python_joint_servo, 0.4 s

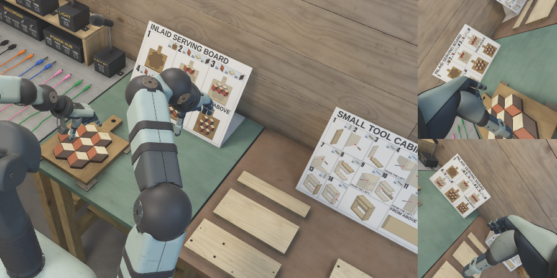R joints 161 4 52 74 66 -42 -23, 504 -62 415, 0 0 -100, 100 0 0, 81, tips 13 -10 103, 18 89 104, 3 90 105, -11 90 102. L joints 164 33 1 119 12 -9 -40, 493 282 165, 1 1 -100, -96 28 -1, 60, tips 13 11 103, 13 -87 105, 6 -36 62, -9 -34 55. Torso joints 688. Base. Camera -133 -423 1145, 61 29 -73, 53 -84 10
right.servo_j([2.808, 0.071, 0.910, 1.284, 1.154, -0.731, -0.403])
right.gripper.move(0.081)
right.move_thumb(0.013, -0.010, 0.103)
right.move_index(0.018, 0.089, 0.104)
right.move_middle(0.003, 0.090, 0.105)
right.move_ring(-0.011, 0.090, 0.102)
left.servo_j([2.871, 0.570, 0.017, 2.068, 0.208, -0.156, -0.703])
left.gripper.move(0.060)
left.move_thumb(0.013, 0.011, 0.103)
left.move_index(0.013, -0.087, 0.105)
left.move_middle(0.006, -0.036, 0.062)
left.move_ring(-0.009, -0.034, 0.055)
torso.move(0.688)
base.move(0.000, 0.000, 0.000)

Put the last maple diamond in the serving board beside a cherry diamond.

right.servo_j([2.808, 0.070, 0.910, 1.283, 1.154, -0.732, -0.402])
left.servo_j([2.875, 0.530, 0.061, 2.082, 0.230, -0.148, -0.623])
left.move_thumb(0.013, 0.010, 0.103)
left.move_index(0.013, -0.089, 0.104)
left.move_middle(0.006, -0.037, 0.062)
left.move_ring(-0.009, -0.034, 0.054)
